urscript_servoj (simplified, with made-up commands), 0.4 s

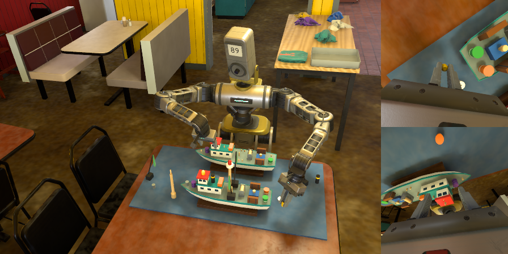R joints 107 33 -99 93 -52 100 68, 376 -123 196, -44 6 -89, -14 -99 0, 66. L joints 95 42 -102 65 -74 66 -27, 607 262 102, 24 -25 -94, -73 -69 0, 15. Torso joints 316. Base. Camera 1723 229 1212, -80 -26 -55, -27 96 -6
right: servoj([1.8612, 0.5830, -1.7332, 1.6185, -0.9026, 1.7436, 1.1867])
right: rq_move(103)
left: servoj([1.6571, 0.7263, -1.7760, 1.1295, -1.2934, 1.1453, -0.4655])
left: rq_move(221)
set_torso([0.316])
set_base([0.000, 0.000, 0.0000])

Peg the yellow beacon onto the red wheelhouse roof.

right: servoj([1.7377, 0.6214, -1.8133, 1.4890, -1.0679, 1.5634, 1.2188])
left: servoj([1.8095, 0.7812, -1.7986, 1.4830, -1.3336, 1.1846, -0.1762])
left: rq_move(255)
set_torso([0.317])
